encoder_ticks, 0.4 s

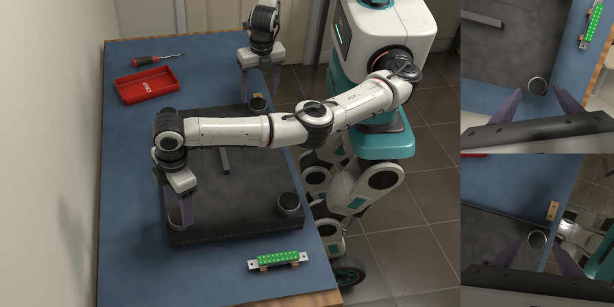R joints 137 -8 -127 94 -35 57 142, 373 55 134, 0 0 -100, -96 -29 0, 84. L joints 98 40 -93 34 -88 96 -155, 594 473 133, 0 0 -100, -51 86 0, 84. Torso joints 363. Base. Camera 489 1107 1020, -2 -67 -74, -100 2 1
3603,1958,607,3120,1644,2701,3661,84,3160,2501,988,2439,1045,3137,287,84,363,0,0,2048

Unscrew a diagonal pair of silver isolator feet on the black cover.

3607,1909,549,3133,1685,2626,3836,84,3110,2521,990,2476,1047,3087,242,84,363,0,0,2048
